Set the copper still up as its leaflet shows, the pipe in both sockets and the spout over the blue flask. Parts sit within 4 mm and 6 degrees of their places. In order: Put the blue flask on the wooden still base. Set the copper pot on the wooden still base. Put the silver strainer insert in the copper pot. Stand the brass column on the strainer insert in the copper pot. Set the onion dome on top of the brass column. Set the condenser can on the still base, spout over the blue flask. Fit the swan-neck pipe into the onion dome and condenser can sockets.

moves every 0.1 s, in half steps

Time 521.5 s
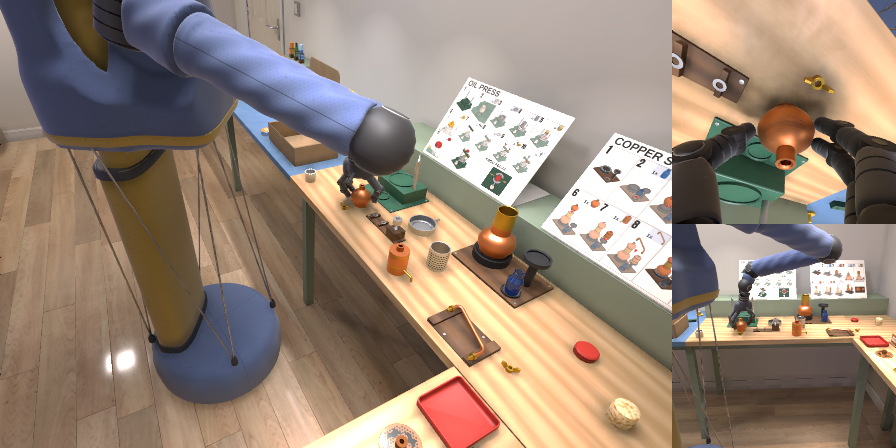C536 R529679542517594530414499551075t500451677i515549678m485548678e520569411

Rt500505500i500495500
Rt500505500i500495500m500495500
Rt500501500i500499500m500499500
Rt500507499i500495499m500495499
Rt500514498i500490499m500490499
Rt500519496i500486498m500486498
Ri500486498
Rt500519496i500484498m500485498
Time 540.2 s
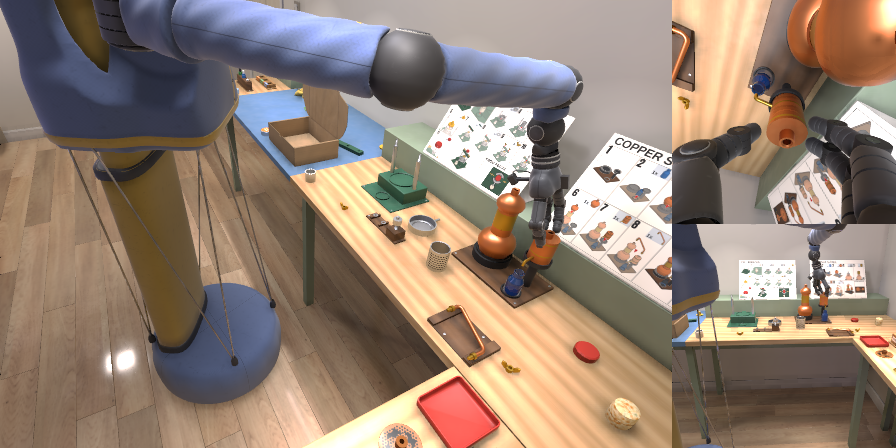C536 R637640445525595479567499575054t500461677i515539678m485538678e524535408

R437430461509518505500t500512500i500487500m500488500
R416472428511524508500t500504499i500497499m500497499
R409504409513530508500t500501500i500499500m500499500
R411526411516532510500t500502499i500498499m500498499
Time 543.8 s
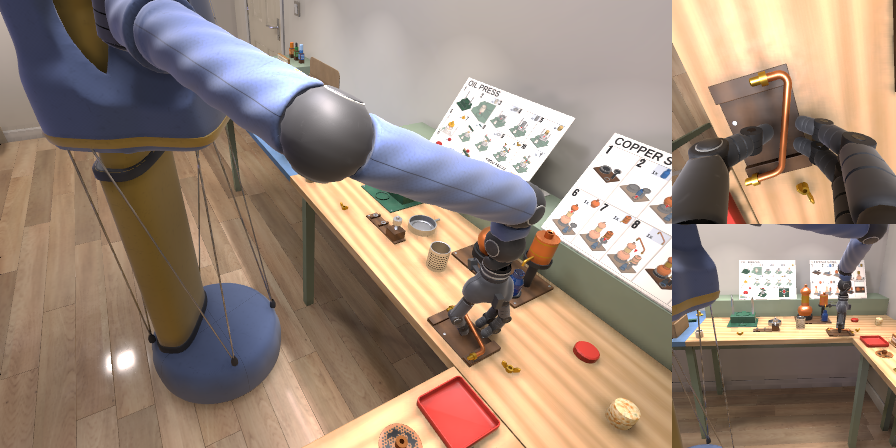C536 R590684402502600501599498515027t500475676i515524678m485524678e496548369

hold
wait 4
Rt500502500i500498500m500498500
Rt500504500i500496500m500496500
Rt500504500
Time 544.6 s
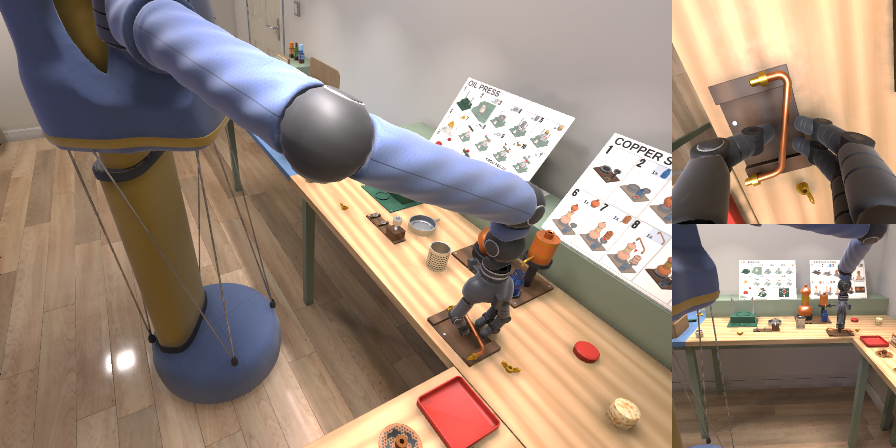C536 R590684402502600501599497515024t500476676i515523678m485523678e495548369

Rt500504500i500496500m500496500
Rt500504500i500496500m500496500
Rt500504500i500496500m500496500
Rt500504500i500496500m500496500
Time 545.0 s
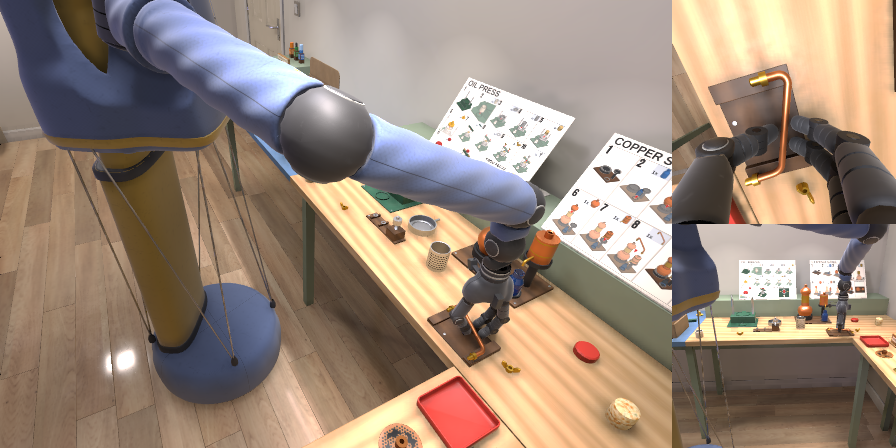C536 R590684402502600501599497515013t500482676i515517678m485517678e495548369

Rt500504500i500496500m500496500
Rt500504500i500496500m500496500
Rt500504500i500496500m500496500
Rt500499500i500501500m500495500
Rt500505498i500496499m500497499
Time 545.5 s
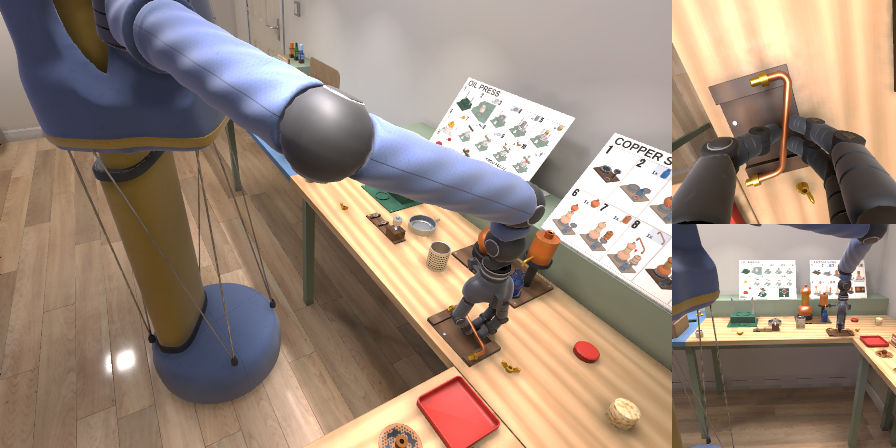C536 R590684402502600501599497515007t500484677i515515678m485514678e495548369

Rt500511495i500492497m500492497
Rt500518492i500487495m500489495
Rm500489495
Rt500517493i500487495m500488495
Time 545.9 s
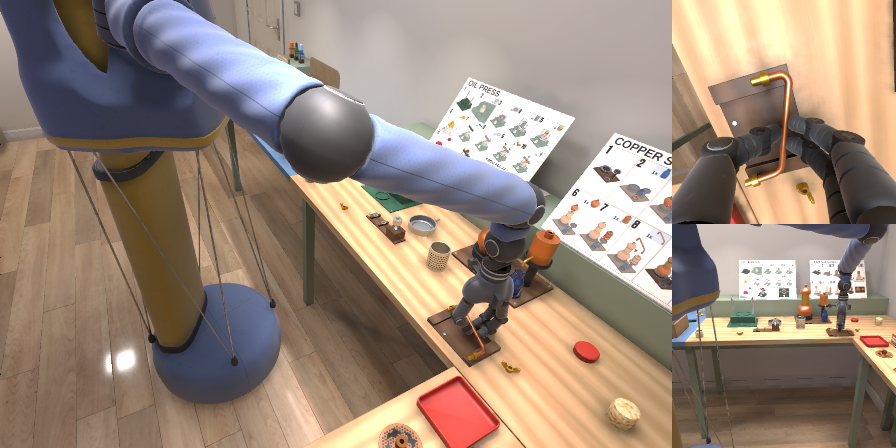C536 R590684402502600501599497515005t500486676i515514678m485513678e495548369

hold
hold
R498474500502500498500
R499450504503500493500
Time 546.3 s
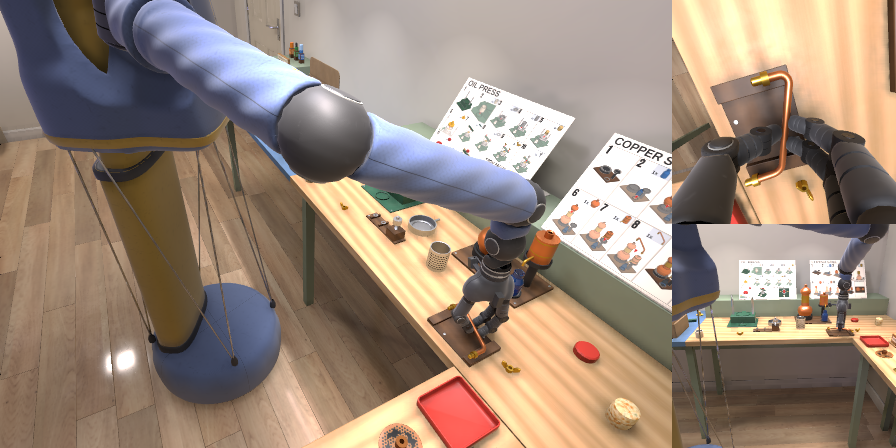C536 R590683402503600502599497515004t500486676i515514678m485513678e495547368

R506422515509500482500
R515408532517500469500
R527404544522502458500e421482431
R535410557525502454500
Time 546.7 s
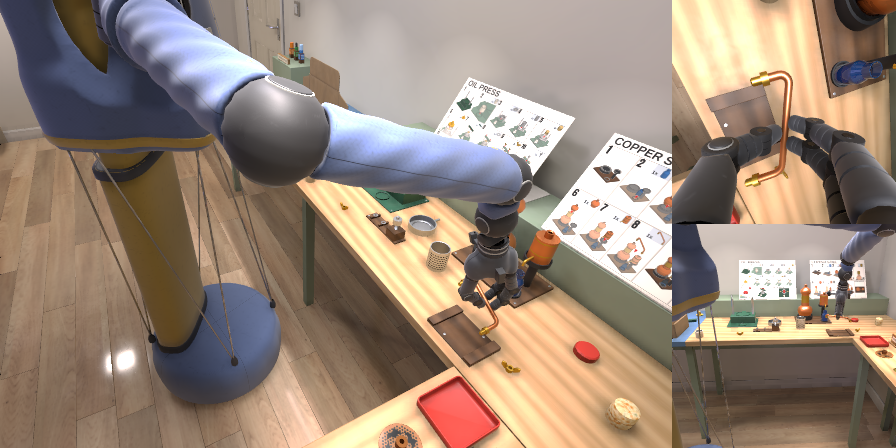C536 R594666407523597511596476513004t500486676i515514678m485513678e481542356

R540420565527500451500
R540428565529500449500
R538432561530500447500
R536436559530500447500
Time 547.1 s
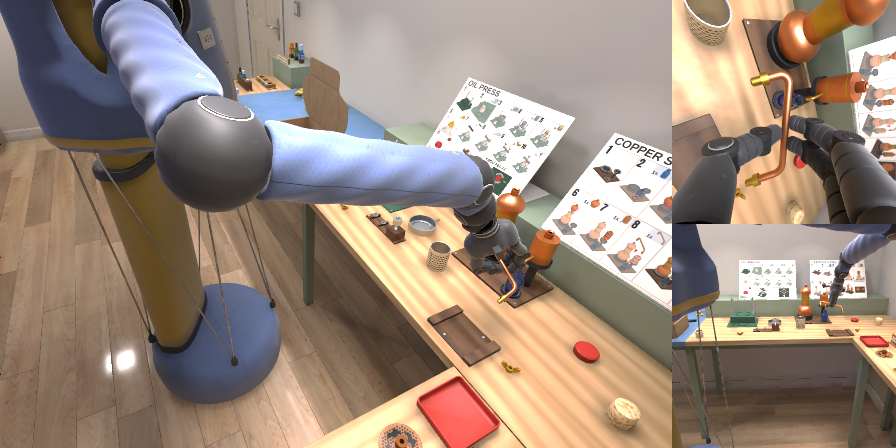C536 R605648421558576529579439504004t500486676i515514678m485513678e466545346

R535438557528500447500e452538479
R538438561528502447500e470540490
R540438561528502447500e486546500
R540440563528500447500
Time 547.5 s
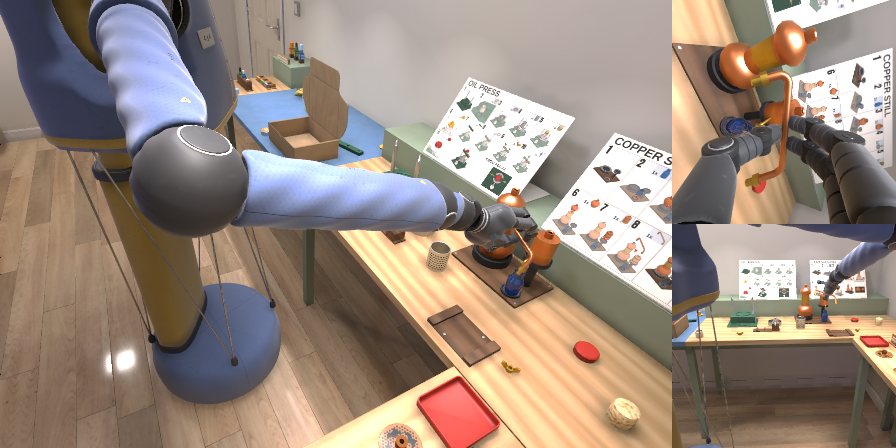C536 R613637432578549538556418491004t500486676i515513678m485513678e460552344

R542438564528500447500
R545436568528502447500
R548434572528502447500
R550436575527502449500e561586565
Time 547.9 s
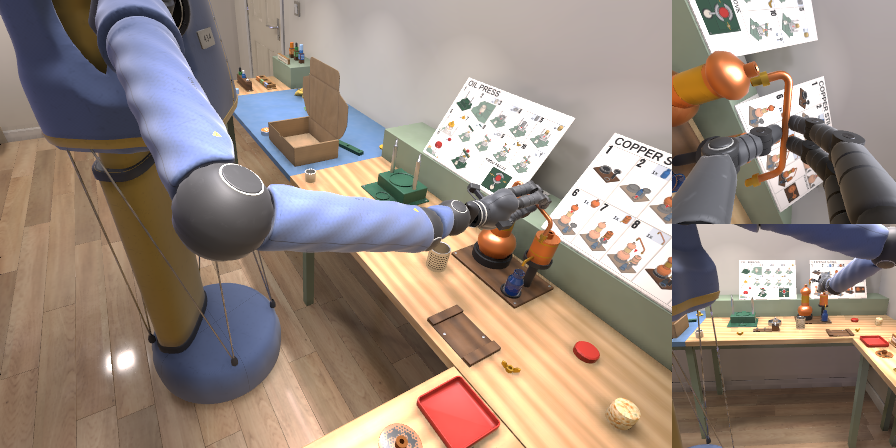C536 R625621447590506543520406472004t500486676i515513678m485513678e465566350

R545458566522502458500
R534482551517502467500
R515508530
R502520512505500491500
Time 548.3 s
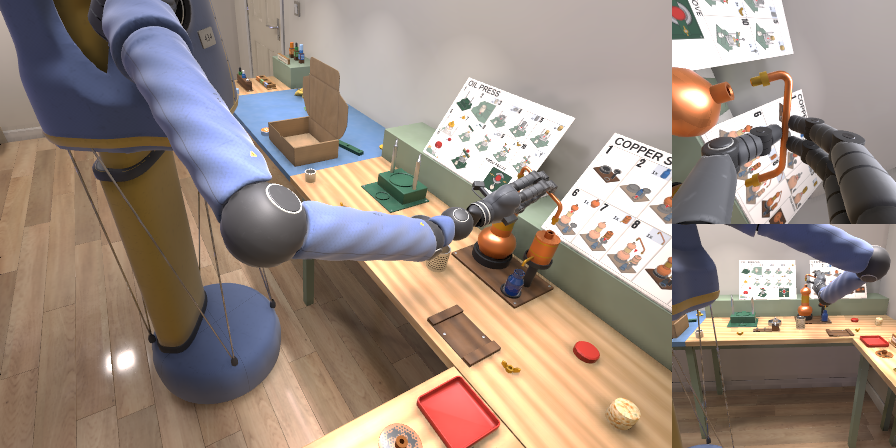C536 R631618455590486542503407464004t500486676i515513678m485513678e475579361

R496514503501500496500
hold
hold
R500498502
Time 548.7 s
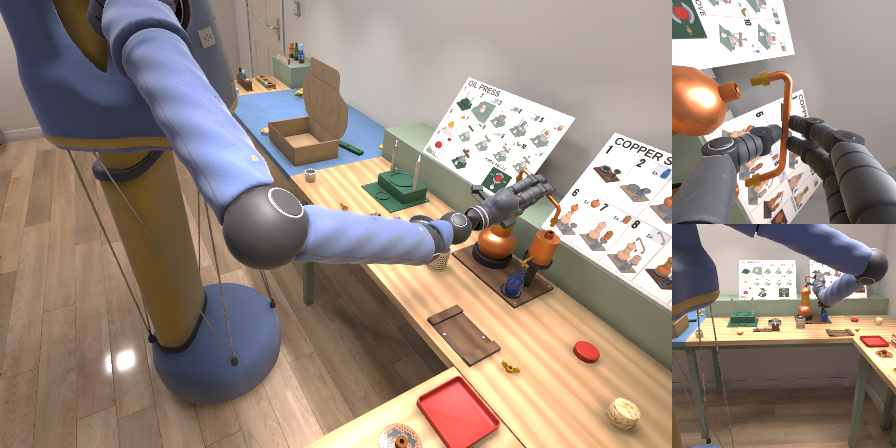C536 R631620456589484542501407463004t500486676i515513678m485513678e475582362

hold
hold
R496498501
R498502500
R500504498
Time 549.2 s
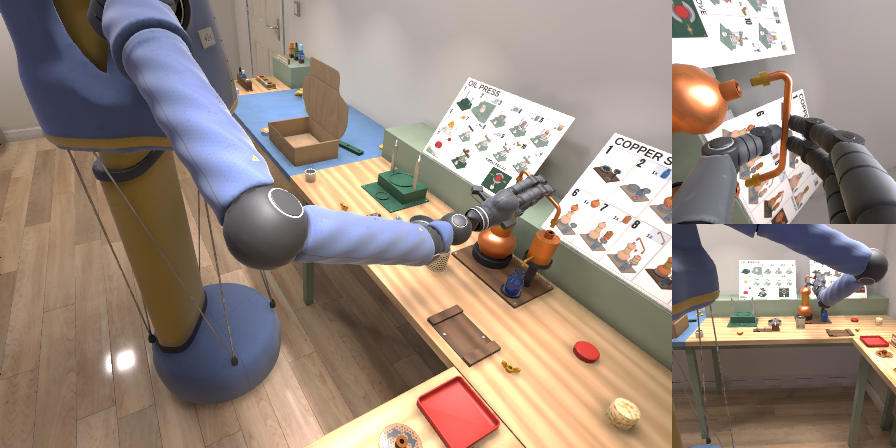C536 R631620455589485542501407463004t500486676i515513678m485513678e475582363

R500506498
R498506500
R498506502
R498504500
